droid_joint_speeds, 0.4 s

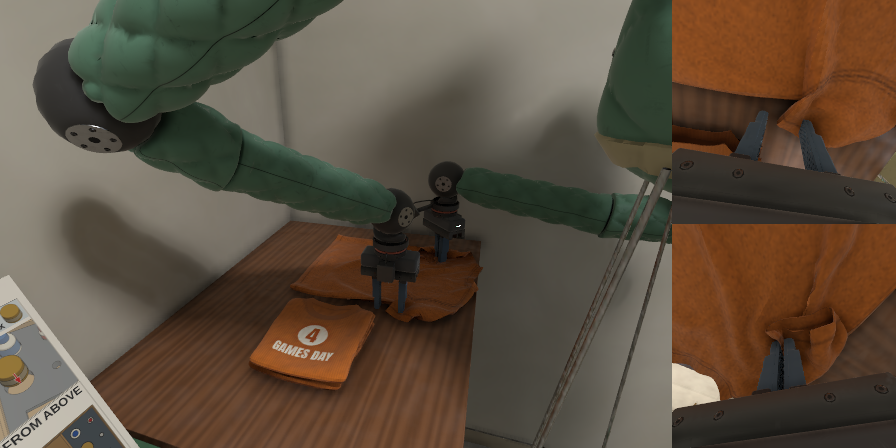R joints 0 23 -20 107 21 -98 -48, 574 -243 18, 1 0 -100, 96 -29 0, 3. L joints 67 28 -118 109 53 -63 35, 509 25 25, 0 0 -100, -87 -49 0, 39. Torso joints 942. Base. Camera 26 562 501, 71 -59 -38, -65 -76 -4

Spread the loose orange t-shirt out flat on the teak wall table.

[0.00, 0.00, 0.00, 0.00, 0.00, 0.00, 0.00, 1.00, -0.01, 0.00, 0.00, -0.01, -0.01, 0.01, 0.00, 0.64, 0.000, 0.000, 0.000, 0.000]
